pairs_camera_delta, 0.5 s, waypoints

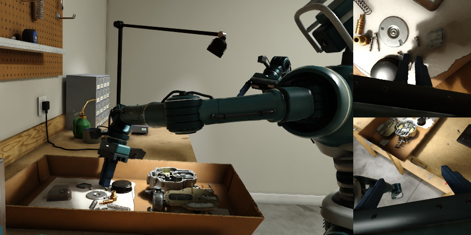R 285 -67 1146, -60 69 -39, -70 -23 67, 110. L -215 194 927, -26 96 -11, -61 -7 79, 13. Camera 368, 6 -99 -16

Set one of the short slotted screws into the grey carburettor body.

R: position x=+0 y=+0 z=+0 | L: position x=+0 y=+0 z=+0 grip=-7
